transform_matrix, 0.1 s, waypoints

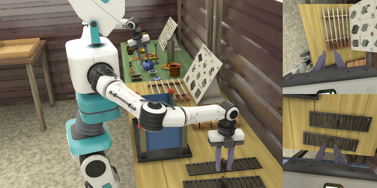R 450 -517 94, -1 0 -100, 97 -26 -1, 34. L 406 340 273, 24 0 -97, 95 -20 24, 34. Base. Camera -123 -1408 920, 24 87 -43, 95 -29 -6
right matrix: 0.260 0.966 -0.013 0.450 0.966 -0.260 0.002 -0.517 -0.001 -0.013 -1.000 0.094; gripper: 0.034
left matrix: 0.193 0.951 0.243 0.406 0.980 -0.200 0.002 0.340 0.050 0.238 -0.970 0.273; gripper: 0.034
base: 0.000 0.000 0.000

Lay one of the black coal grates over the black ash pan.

right matrix: 0.267 0.964 -0.008 0.453 0.964 -0.267 0.000 -0.519 -0.002 -0.008 -1.000 0.075
left matrix: 0.207 0.949 0.238 0.406 0.977 -0.214 0.003 0.340 0.054 0.232 -0.971 0.273
